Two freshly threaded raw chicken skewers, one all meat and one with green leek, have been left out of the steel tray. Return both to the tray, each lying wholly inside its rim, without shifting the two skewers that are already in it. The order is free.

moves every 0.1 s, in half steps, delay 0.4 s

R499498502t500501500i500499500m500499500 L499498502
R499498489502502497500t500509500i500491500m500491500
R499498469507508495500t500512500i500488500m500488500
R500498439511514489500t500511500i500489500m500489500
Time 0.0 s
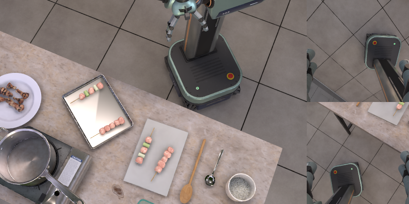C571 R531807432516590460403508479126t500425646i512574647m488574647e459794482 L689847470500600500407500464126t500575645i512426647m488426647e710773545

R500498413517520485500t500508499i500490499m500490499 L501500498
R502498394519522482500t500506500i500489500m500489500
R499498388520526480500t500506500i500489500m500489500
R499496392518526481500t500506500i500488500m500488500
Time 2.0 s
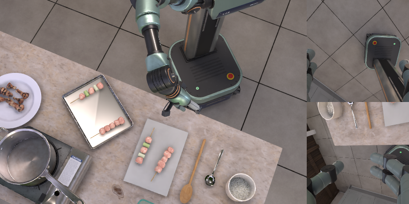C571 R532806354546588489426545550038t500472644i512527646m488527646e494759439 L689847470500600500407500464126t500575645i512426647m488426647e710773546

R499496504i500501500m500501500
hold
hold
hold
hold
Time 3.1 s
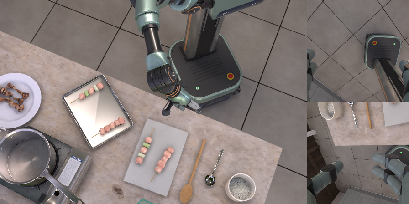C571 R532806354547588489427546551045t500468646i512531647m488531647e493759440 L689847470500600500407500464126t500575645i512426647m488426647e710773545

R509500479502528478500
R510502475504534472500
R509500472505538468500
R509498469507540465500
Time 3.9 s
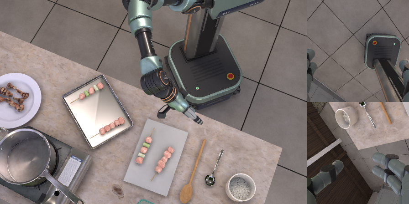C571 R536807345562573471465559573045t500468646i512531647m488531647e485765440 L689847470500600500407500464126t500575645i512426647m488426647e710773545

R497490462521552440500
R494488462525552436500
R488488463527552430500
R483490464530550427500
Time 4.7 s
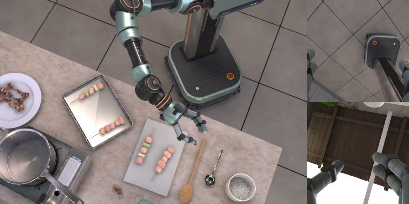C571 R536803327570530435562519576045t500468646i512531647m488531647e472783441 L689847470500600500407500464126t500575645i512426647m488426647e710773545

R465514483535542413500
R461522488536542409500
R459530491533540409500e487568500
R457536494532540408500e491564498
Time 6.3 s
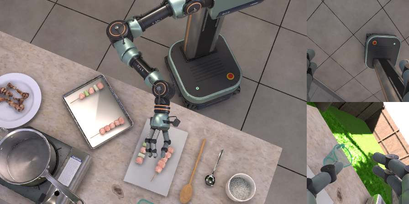C571 R502832320487529405432428487045t500468646i512531647m488531647e466829440 L689846470500600500407500464126t500575645i512426647m488426647e710773545

R499538530514526470500
R501532528511524473500
R503526525510520477500
R503522522509516482500
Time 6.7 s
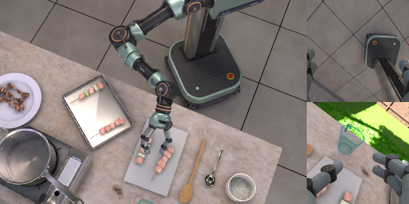C571 R499844326477546414410456500045t500468646i512531647m488531647e467835439 L689847470500600500407500464126t500575645i512426647m488426647e710773545

R502516517507512488500
R501508511503508492500
R501504508
R501500506501500498500
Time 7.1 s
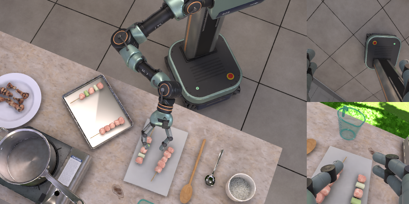C571 R500851331474558423405473512045t500468646i512531647m488531647e470840438 L689847470500600500407500464126t500575645i512426647m488426647e710773545

hold
hold
hold
R500500497501506498500
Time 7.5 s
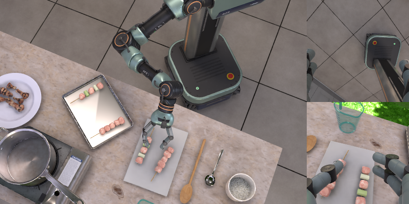C571 R500854333473561425404477516045t500468646i512531647m488531647e470840438 L689847470500600500407500464126t500575645i512426647m488426647e710773545

R506506492505510494500
R515514484510516490500
R522520479513522490500
R526522477514526488500
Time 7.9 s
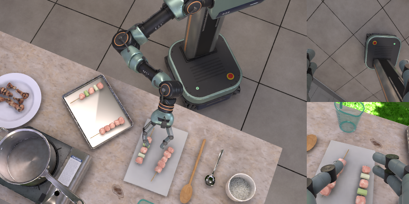C571 R500854333473561426404477516045t500468646i512531647m488531647e472843437 L689847470500600500407500464126t500575645i512426647m488426647e710773545

R526522477514526488500
R526522477516526487500
R525522479516528487500
R523520477514526488500
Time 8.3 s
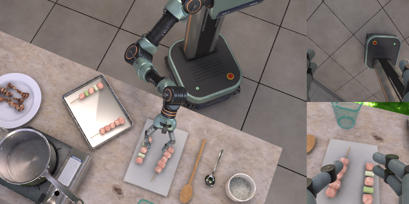C571 R503857329469569435405483526045t500468646i512531647m488531647e492860426 L689847470500600500407500464126t500575645i512426647m488426647e710773545

R522518479514524488500
R515514484510518490500
R510508490507512495500
R502504497
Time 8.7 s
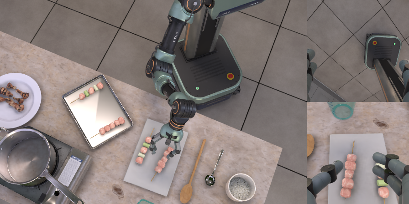C571 R508863325465579450410488543045t500468646i512531647m488531647e511861415 L689847470500600500407500464126t500575645i512426647m488426647e710773546

hold
hold
hold
R499518507
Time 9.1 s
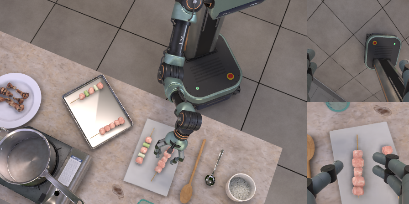C571 R512866321464584460415489552045t500468646i512531647m488531647e519859411 L689847470500600500407500464126t500575645i512426647m488426647e710773546

R499540514
R498564519
R497576520498500499500
R498574516
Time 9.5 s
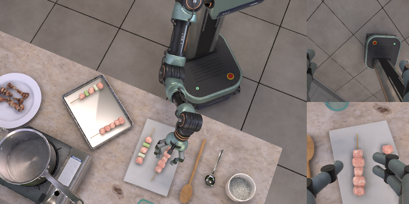C571 R511866321464584460415489552045t500468646i512531647m488531647e518859411 L689847470500600500407500464126t500575645i512426647m488426647e710773546

R498560509t500503500i500497500m500497500
R499548504t500504499
R500532503t500502500
R500516503t500504499i500497499m500497499
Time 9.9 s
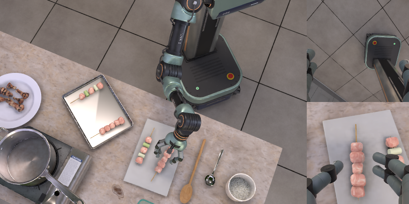C571 R511880325465584459415490552045t500468646i512531647m488531647e514867418 L689847470500600500407500464126t500575645i512426647m488426647e710773546

Rt500499500i500499500m500499500
Rt500499500
Rt500504500i500496500m500496500
Rt500504500
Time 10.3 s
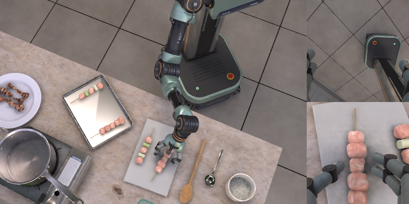C571 R511890325465584459415490552040t500471645i512528647m488528647e514870421 L689847470500600500407500464126t500575645i512426647m488426647e710773546

Rt500504500i500495500m500495500
Rt500504500i500495500m500496500
R499498502t500504500i500496500m500496500
Rt500504500i500495500m500496500
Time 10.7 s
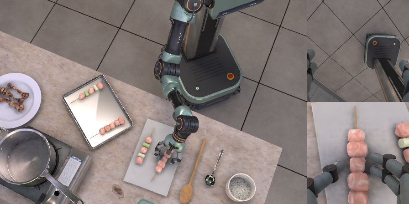C571 R511890325465584459415490552033t500474645i512525646m488525646e514870421 L689847470500600500407500464126t500575645i512426647m488426647e710773546

Rt500504500i500496500m500496500
Rt500499500i500496500m500501500
Ri500495500m500501500
Rt500501500i500501500m500499500
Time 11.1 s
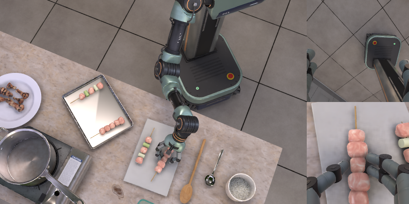C571 R511890325465584459415490552025t500478645i512520646m488521647e514870421 L689847470500600500407500464126t500575645i512426647m488426647e710773546

Rt500506499i500499499m500496499
Rt500508498i500497499m500494499
R499486502t500506498
R499466502t500506498i500495498m500494498
R499450502t500506498m500494498
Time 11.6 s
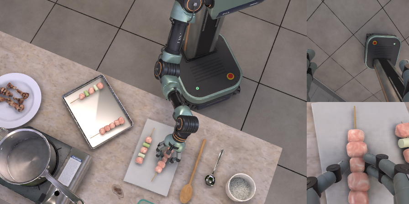C571 R511890325465584459415490552024t500478645i512517647m488521647e514870421 L689847470500600500407500464126t500575645i512426647m488426647e710773546

R500448503t500507498
R500460503i500496499m500493498
R499478502t500508498
Ri500495499
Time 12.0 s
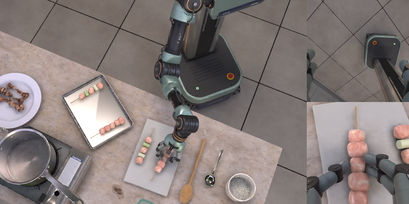C571 R511885325465584459415490552021t500480645i512516646m488520647e514868419 L689847470500600500407500464126t500575645i512426647m488426647e710773546

Rt500508497
Ri500494498m500492498
Rt500509497
L499496504
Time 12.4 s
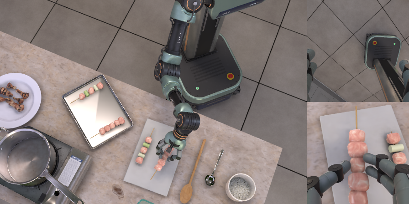C571 R511879325465584459415490552020t500481645i512516646m488519646e514866418 L689847470500600500407500464126t500575645i512426647m488426647e710773546

Ri500494498 L499492504
Rm500491497e503492502 L500490503e500488497
R499500502e503488502 L500486503e502484497
Rt500510497i500493498e502486504 L499484502e502482497
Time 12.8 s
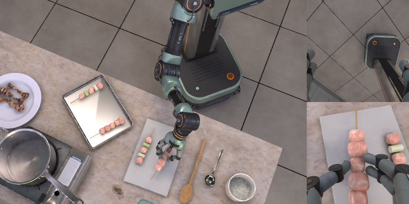C571 R511879325465584459415490552020t500481645i512516646m488519647e514866418 L689847470500600500407500464126t500575645i512426647m488426647e710773546

Re502488504 L500482503e500480497
Rt500510496e503486505 L500478503e498476499
Re503484505 L500474503e498474499
Re502480507 L499472502e498470499
